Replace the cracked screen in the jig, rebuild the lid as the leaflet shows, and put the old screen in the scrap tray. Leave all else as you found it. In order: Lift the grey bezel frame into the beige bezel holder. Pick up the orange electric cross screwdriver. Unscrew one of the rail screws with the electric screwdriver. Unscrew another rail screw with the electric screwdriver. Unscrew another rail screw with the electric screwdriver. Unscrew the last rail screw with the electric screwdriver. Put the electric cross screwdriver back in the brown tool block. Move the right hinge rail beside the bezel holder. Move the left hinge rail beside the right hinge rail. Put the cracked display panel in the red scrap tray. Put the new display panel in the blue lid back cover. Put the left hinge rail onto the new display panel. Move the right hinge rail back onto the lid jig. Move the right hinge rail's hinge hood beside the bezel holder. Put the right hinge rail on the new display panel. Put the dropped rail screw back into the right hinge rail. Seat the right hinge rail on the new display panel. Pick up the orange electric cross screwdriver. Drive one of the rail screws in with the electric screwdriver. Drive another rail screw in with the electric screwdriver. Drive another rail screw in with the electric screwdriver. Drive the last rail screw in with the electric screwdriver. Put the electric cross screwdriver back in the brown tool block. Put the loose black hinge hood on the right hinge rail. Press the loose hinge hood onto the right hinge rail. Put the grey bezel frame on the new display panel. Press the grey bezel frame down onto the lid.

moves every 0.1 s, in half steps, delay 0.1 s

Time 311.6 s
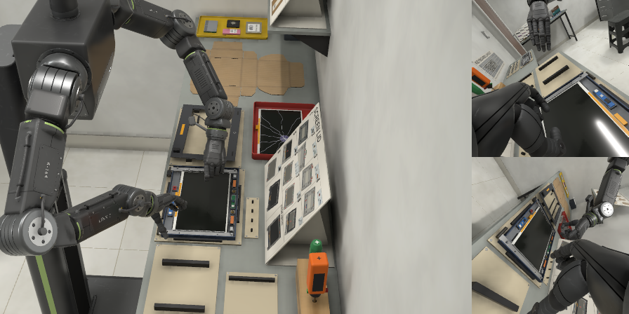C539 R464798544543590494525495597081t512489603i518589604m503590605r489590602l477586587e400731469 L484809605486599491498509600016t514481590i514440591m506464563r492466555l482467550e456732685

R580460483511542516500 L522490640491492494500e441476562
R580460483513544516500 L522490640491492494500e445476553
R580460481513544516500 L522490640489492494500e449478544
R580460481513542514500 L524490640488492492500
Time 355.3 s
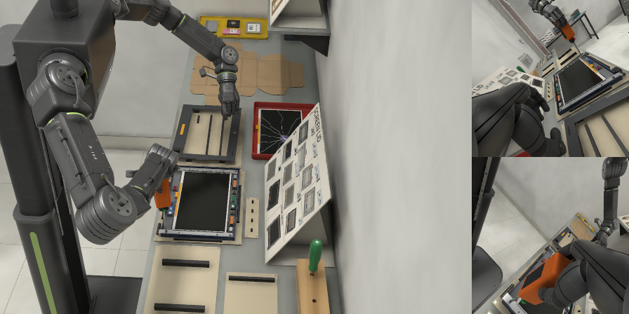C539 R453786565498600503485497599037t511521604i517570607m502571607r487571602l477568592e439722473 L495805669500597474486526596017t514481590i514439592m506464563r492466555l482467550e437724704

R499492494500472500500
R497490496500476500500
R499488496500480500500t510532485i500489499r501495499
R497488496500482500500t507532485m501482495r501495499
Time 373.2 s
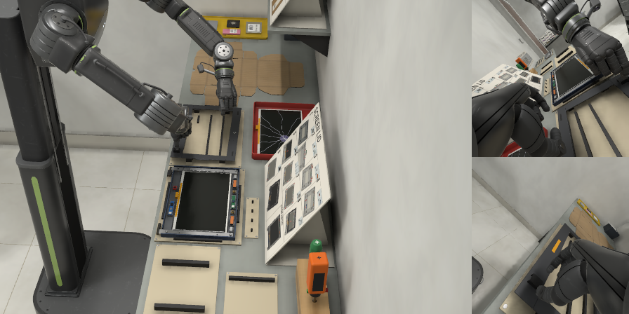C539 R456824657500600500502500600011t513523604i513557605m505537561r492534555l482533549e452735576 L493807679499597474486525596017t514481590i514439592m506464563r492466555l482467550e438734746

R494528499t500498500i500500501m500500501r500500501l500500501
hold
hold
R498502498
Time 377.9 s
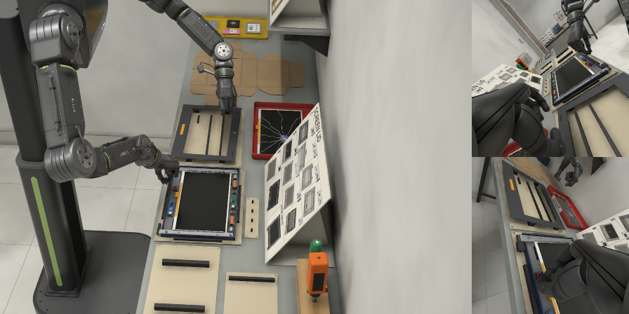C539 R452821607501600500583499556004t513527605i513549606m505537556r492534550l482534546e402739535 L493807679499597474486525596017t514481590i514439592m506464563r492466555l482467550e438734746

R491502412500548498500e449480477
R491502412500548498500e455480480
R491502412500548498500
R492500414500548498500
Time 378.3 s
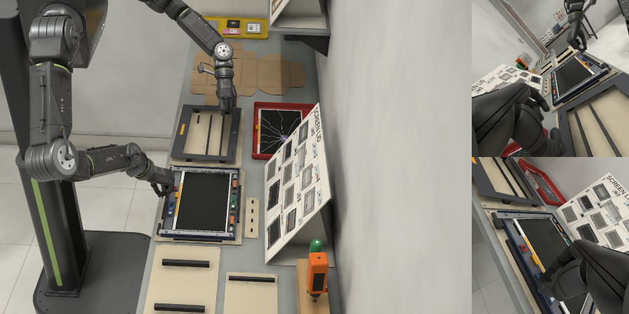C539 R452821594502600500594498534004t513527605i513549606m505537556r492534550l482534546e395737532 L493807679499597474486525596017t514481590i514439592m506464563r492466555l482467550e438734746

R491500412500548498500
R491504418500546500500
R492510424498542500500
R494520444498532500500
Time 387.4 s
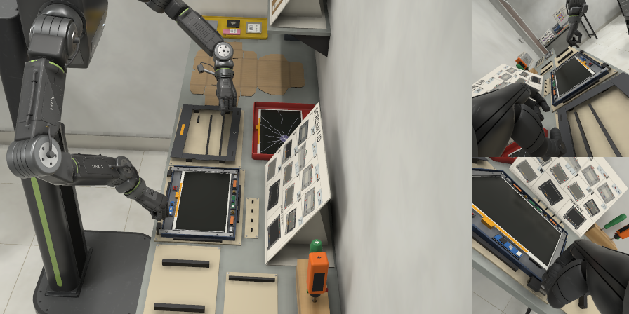C539 R449823572501600499600499493000t520539569i514543605m505536567r492534557l480532553e388732528 L493807679499597474486525596017t514481590i514439592m506464563r492466555l482467550e438734746

R496502499502498489500t499499499i500498499
R494506499504498479500t499499499i500501500
R489508498508496468500m500500499
R487512498511496461500t499500500i500501501
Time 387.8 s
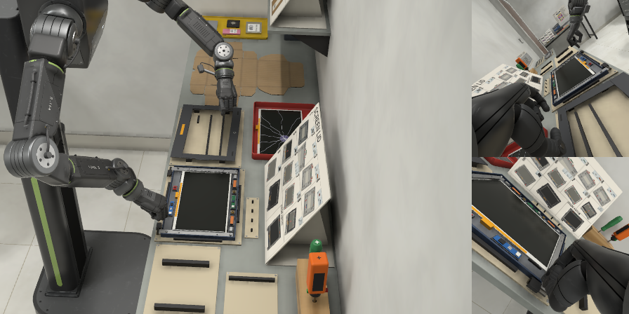C539 R449823572508600500600492494000t519537568i515539604m505536563r492534556l481532551e387732529 L493807679499597474486525596017t514481590i514439592m506464563r492466555l482467550e438734746

R485514497511494461500
R486516499508496466500
R490516500506496477500t499500500
R494518501503498485500
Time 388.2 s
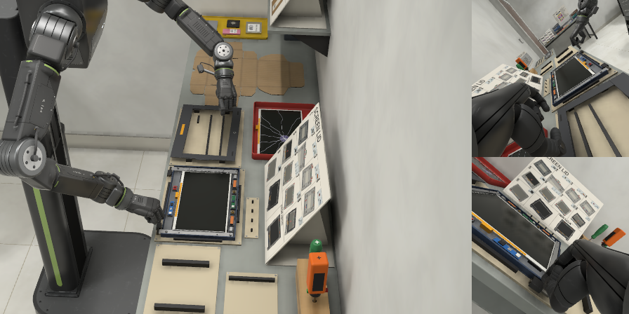C539 R448826572530595507595470496000t518537568i515540604m505536562r492534556l481532550e377736533 L493807679499597474486525596017t514481590i514439592m506464563r492466555l482467550e438734746

hold
hold
hold
R498500500
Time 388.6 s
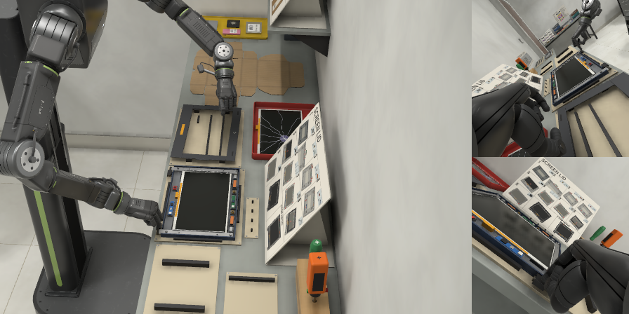C539 R448828572533594508594467496000t518537568i515540604m505536562r492534556l481532550e376738535 L493807679499597474486525596017t514481590i514439592m506464563r492466555l482467550e438734746

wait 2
Re491504506
Re466512523
R498498502e439522542
Re424530559
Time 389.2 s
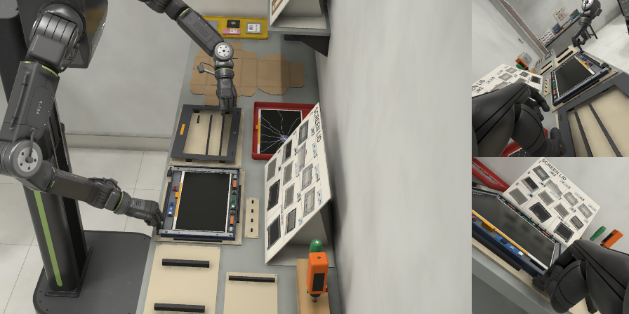C539 R448828572533594508594467496000t518537568i515540604m505536562r492534556l481532550e374739536 L493807679499597474486525596017t514481590i514439592m506464563r492466555l482467550e438734746

Re420534572
Re426536583
Re436534590
R497500496e449532585
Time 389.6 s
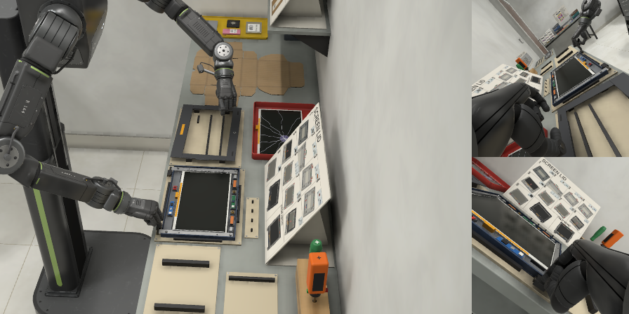C539 R448827572533594508595468496000t518537568i515540604m505536562r492534556l481532550e359745550 L493807679499597474486525596017t514481590i514439592m506464563r492466555l482467550e438734746

Re462526570
Re476518553
hold
Re491508526
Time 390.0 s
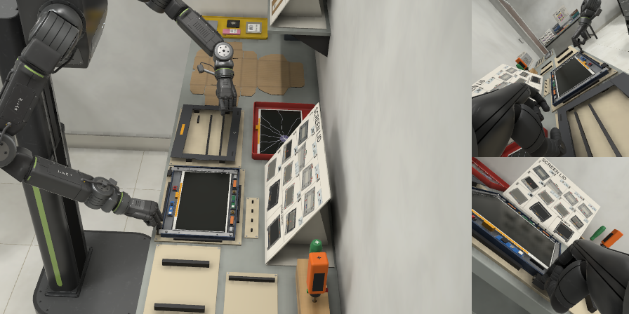C539 R448828572533594508595468496000t518537568i515540604m505536562r492534556l481532550e353749560 L493807679499597474486525596017t514481590i514439592m506464563r492466555l482467550e438734746

hold
hold
R498492500500496498500e498498500
R498488500500490498500e501492484
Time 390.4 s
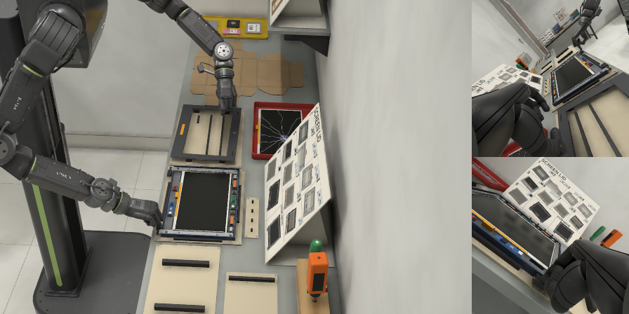C539 R448827572533594508594467497000t518537568i515540604m505536562r492534556l481532550e353749562 L493807679499597474486525596017t514481590i514439592m506464563r492466555l482467550e438734746

R500488500498478498500
R500492498498468498500
R502496498498460498500e535474428
R501498496500454498500
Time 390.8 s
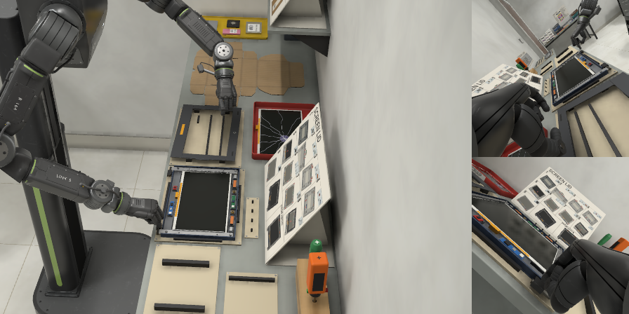C539 R448826572532594511594467509000t518537568i515540604m505536562r492534556l481532550e354747557 L493807679499597474486525596017t514481590i514439592m506464563r492466555l482467550e438734746

R501496496500452498500e551472427
R499498496498452498500
R500498498498452498500
R500498498498452498500
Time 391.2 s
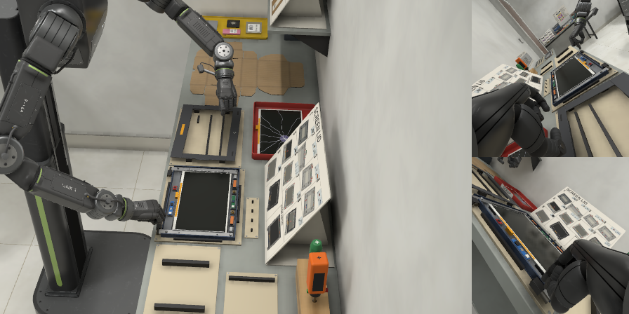C539 R449826571530594519587466535000t518537568i515540604m505536562r492534556l481532550e362743546 L493807679499597474486525596017t514481590i514439592m506464563r492466555l482467550e438734746

R502498498498452500500
R502498498498452500500
R502498498498452498500
R502498498500452498500
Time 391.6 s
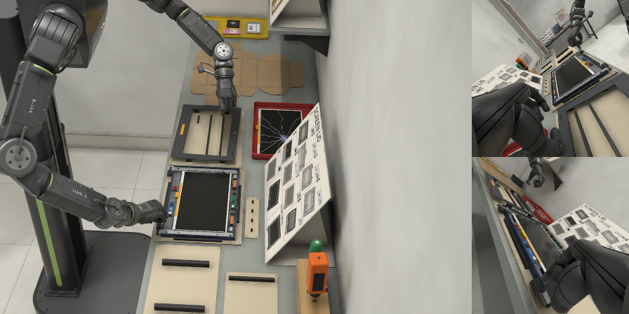C539 R449826571524594525574466558000t518537568i515540604m505536562r492534556l481532550e371740538 L493807679499597474486525596017t514481590i514439592m506464563r492466555l482467550e438734746

R502498498500452498500
R502498498498452498500
R502500500498452498500
R502500498498452498500
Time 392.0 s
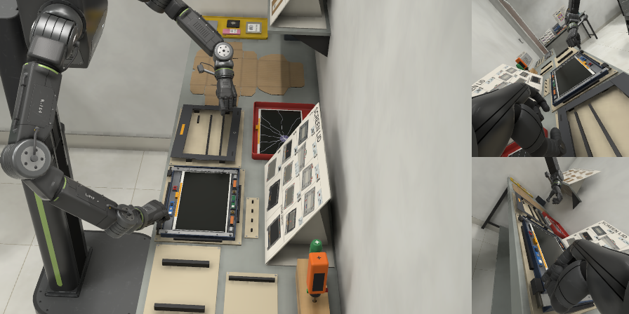C539 R449826571518594530554465577000t518537568i515540604m505536562r492534556l481532550e380739534 L493807679499597474486525596017t514481590i514439592m506464563r492466555l482467550e438734746

R502500500498454498500
R502498500498454498500
R502498500498452500500
R502500500498452500500
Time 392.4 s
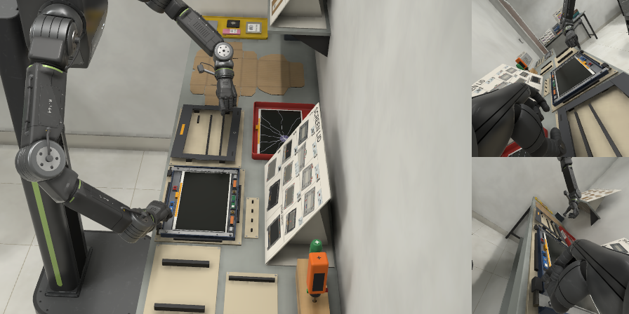C539 R450826571510594533530466589000t518537568i515540605m505536562r492534556l481532550e389739534 L493807679499597474486525596017t514481590i514439592m506464563r492466555l482467550e438734746

R502500500498458498500
R502502502498464498500
R500506502498476498500
R498510502498486500500
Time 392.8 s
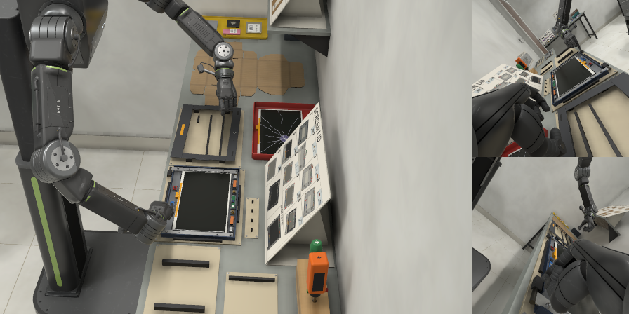C539 R450826571503594533508467594000t518537568i515540605m505536562r492534556l481532550e397741535 L493807679499597474486525596017t514481590i514439592m506464563r492466555l482467550e438734746

hold
R498504500500498500500
R500500500
hold
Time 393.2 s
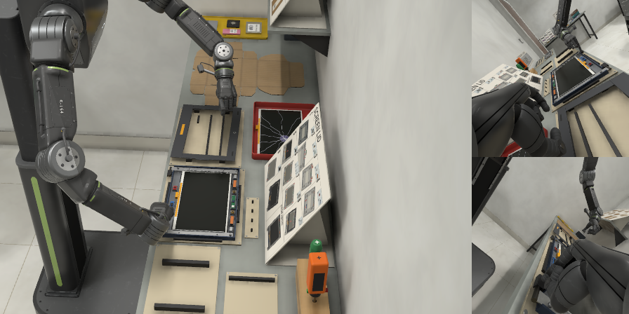C539 R450828571501594533504467594000t518537568i515540605m505536562r492534556l481532550e399742537 L493807679499597474486525596017t514481590i514439592m506464563r492466555l482467550e438734746

hold
hold
R498502502
R498504502
R498506502
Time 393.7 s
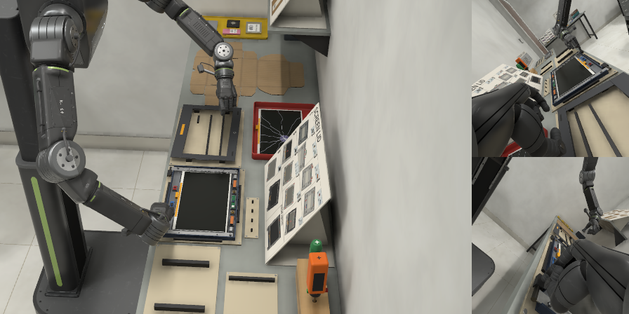C539 R450828571502594533504467594000t518537568i515540605m505536562r492534556l481532550e400742537 L493807679499597474486525596017t514481590i514439592m506464563r492466555l482467550e438734746

R498506502
R498508502
R498508500i500499500
R498510500i500499500
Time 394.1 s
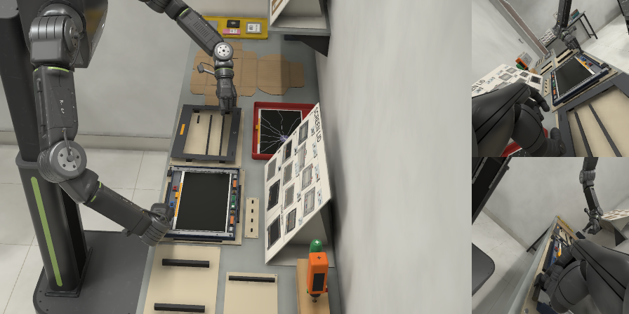C539 R450829571502594533504467594000t518537568i515540604m505536562r492534556l481532550e400743538 L493807679499597474486525596017t514481590i514439592m506464563r492466555l482467550e438734746

R498512500
Ri499500500
hold
hold
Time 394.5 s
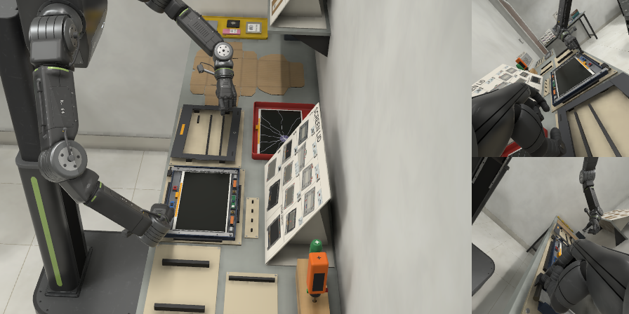C539 R450829571501594533504467594000t518537568i514540605m505536562r492534556l481532550e401743538 L493807679499597474486525596017t514481590i514439592m506464563r492466555l482467550e438734746

hold
R500504500
R500498500
R498492500
R498484500
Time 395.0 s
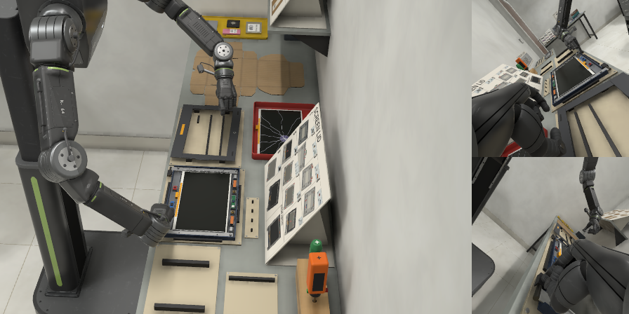C539 R450829571501594533504467594000t518537568i514540605m505536562r492534556l481532550e400743538 L493807679499597474486525596017t514481590i514439592m506464563r492466555l482467550e438734746

R498476500
R498470500
R498476500
hold
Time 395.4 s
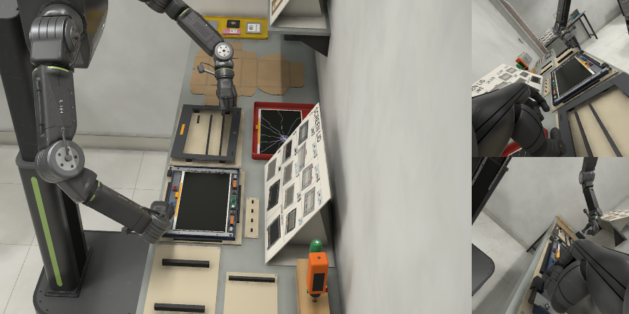C539 R450825571502595533504467594000t518537568i514540605m505536562r492534556l481532550e399740535 L493807679499597474486525596017t514481590i514439592m506464563r492466555l482467550e438734746

hold
hold
Ri500501500
Rt500500506i499508502
Rt499493524i498524504
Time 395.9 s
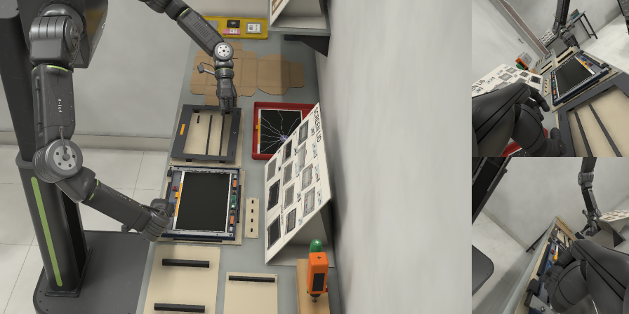C539 R450824571502594533504467594000t518537569i514540605m505536562r492534556l481532550e399740535 L493807679499597474486525596017t514481590i514439592m506464563r492466555l482467550e438734746

Rt496473536i497539502
Rt496457529i499542498l501500500
Rt496461514i500529496
Rt499475500
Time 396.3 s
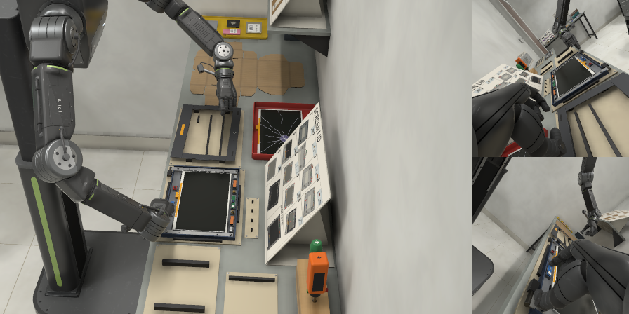C539 R450824571502594533504467594039t514506605i512580606m505536562r492534556l482532550e399740535 L493807679499597474486525596017t514481590i514439592m506464563r492466555l482467550e438734746

Rt499490498
Rt500496499
R499498504 L497500505t500501500
R507488525 L493508526504504499500
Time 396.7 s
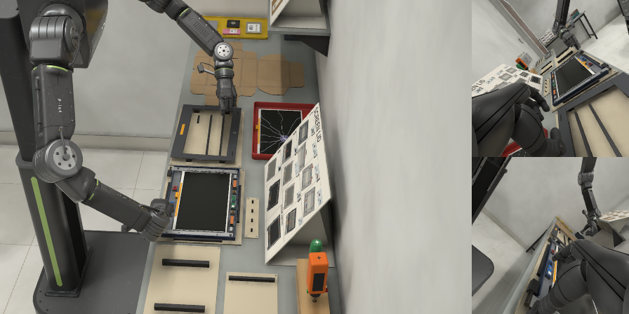C539 R450824571502594533504467594059t513490603i513587604m505536562r492534556l482532550e399740535 L493807679499597474486525596017t514481590i514439592m506464563r492466555l482467550e438734746

R518476552498500500500t500503501i500498501 L486518554510508498500i500499500
R530476586494500501500t500504501i500495501r500500499l500501499 L479528583514512497500
R540484613488500500500t500501501i500498501r499500500l500501500 L475536604518514497500t500501500
R543492628486502501500t500505501i500497500r500500501e534526528 L473540617520516496500
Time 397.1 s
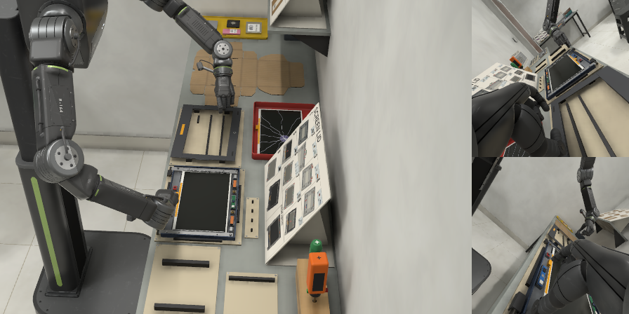C539 R454822581501595531504469595055t513493604i513583605m505536562r492534555l482533550e400739535 L490811688499598480491520597018t514482590i514438592m506464563r492466555l482467550e436733748

R544496634484502499500t500505501i500497501r501500500 L472542621522518498500t500502500
R544498636484502499500t500508502i500494502m500500498r500500498l501500498 L472540621522518498500e491488516
R544498636484502499500t500502500i500497497m499500500r500500499l501500500 L473538615522518498500i500499500e494492511
R544500636484502499500t500502497i500492490m500500501 L476532598520514496500e496494509
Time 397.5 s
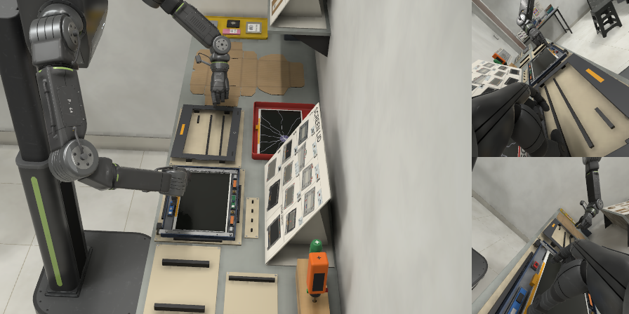C539 R462821606501598520505480598046t513499606i513578607m505536561r492534554l482533549e409745542 L485819712499600493502507600020t514484590i514438592m506464563r492466555l482467550e433731752

R544500634484502501500t500505492i500494488m500500501r500500501 L480526577516512497500e497498505
R544500634484502501500t499508487i500493487 L487516547
R544500634482502499500t500510487i500497493
R543500632482502499500t500509492i500497497
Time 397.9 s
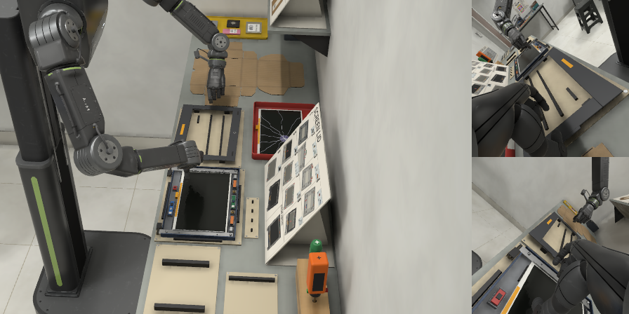C539 R470822629500599510506490599033t513507594i513569592m505536562r492534555l482533550e421750556 L483822722501600500507500600021t514484590i514437592m506464563r492466555l482467550e432731753

R543498628484502499500t500505496i500496499
R535498609486502499500t500503499i501495500
R526498585490502500500t501504500i501495500
R514498550494502499500t500503500i500498500l500500499
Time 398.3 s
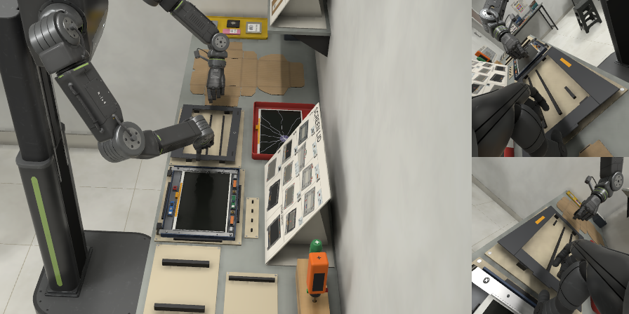C539 R477822648500600501507499600025t513513591i514564591m505536562r492534555l482533550e431753573 L483823722500600500507500600021t514484590i514437592m506464563r492466555l482467550e432731753

Rt500501500i500498500l500499500
Rt500499500
Rt500501499i500496499m500500498r500500498l500500499
Rt500499500i500499500m500501500r500500501l500501500
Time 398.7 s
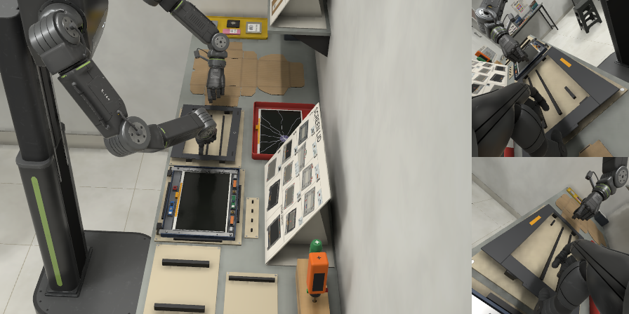C539 R477822651500600500507500600022t513514591i514563591m505536562r492534555l482532550e432753575 L483823722500600500507500600021t514484590i514437592m506464563r492466555l482467550e432731753

Rt500502499i500497499m500500499r500500499l500500499
Rt501501500i500502500m500500501r500500501l500500501
hold
R497500496
hold
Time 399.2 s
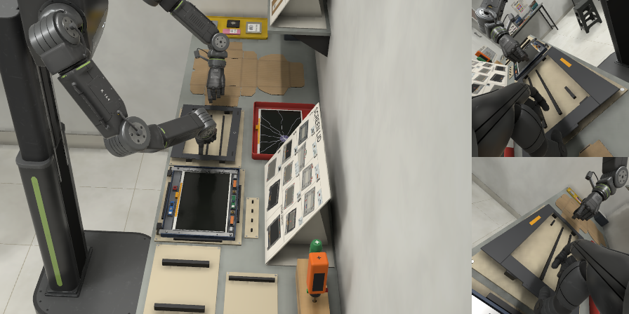C539 R477822651500600500507500600020t514516590i514562591m505537562r492534555l482533550e432753575 L483823722500600500507500600021t514484590i514437592m506464563r492466555l482467550e432731753

hold
hold
R500524498 L500524498
R502546498 L499548496
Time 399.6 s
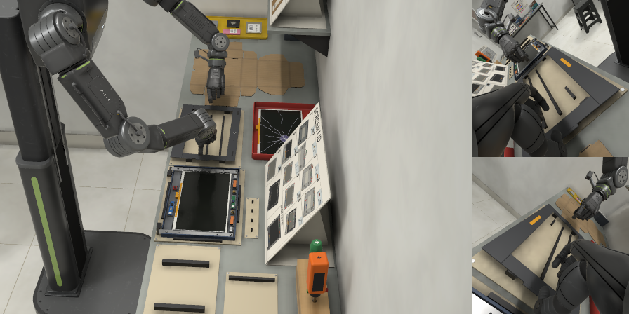C539 R477823651500600500507500600021t514516590i514563591m505537562r492534555l482533550e432753575 L483823722500600500507500600021t514484590i514437592m506464563r492466555l482467550e432731753

R502560498 L497560496500500502500
R500554498 L497554496
R497534496 L497534496
hold
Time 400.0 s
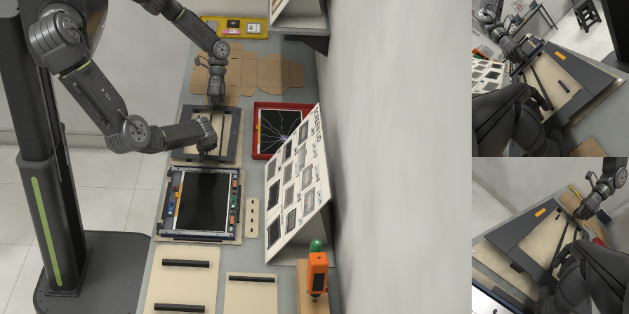C539 R478831651500600500507500600021t514516590i514563591m505537562r492534555l482533550e432755580 L483831722499600499507501600021t514484590i514437592m506464563r492466555l482467550e434737746

hold
R498500498t500503500i500498500 Lt500497500i500503500
Rt500505500i500496500 Lt500495500i500505500
Li500505500
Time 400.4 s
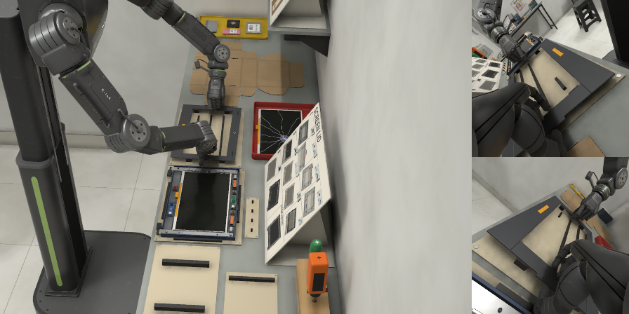C539 R478833651500600500507500600020t514517590i514562591m505537562r492534555l482533550e432755581 L483833722500600500507500600020t514484590i514438592m506464563r492466555l482467550e435739744

Ri500496501 Li500505500
Rt500502500i500496501 Lt500498500
Ri500501500 Lt499501499i500502499m500500499
Rt500499500i501498499 Lt500498499i501504498m500500498r500500499l500500499
Rt500502499i501495498m500500498r500500498l500500498 Lt500494498i501507497m500500497r500500497l500500498
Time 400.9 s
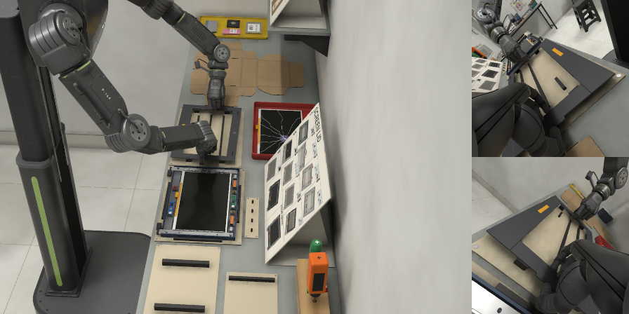C539 R478833651500600500507500600014t514521590i514559592m505537562r492534555l482533550e432755582 L483833722500600500507500600014t514480590i514443591m506463562r492466555l482467550e435739744

Rt500505498i501491497m500500497l501500498 Lt501493498i501507497m500500497l501500498
Rt500506498r500500497 Lt501492498i502509497m500500497l501500498
R498496498t501508498i502491497m500500497l501500498 L498494500m500500497r500500498l501499498
R498480498m500500497r500500498 L498480500r500500498l500500498
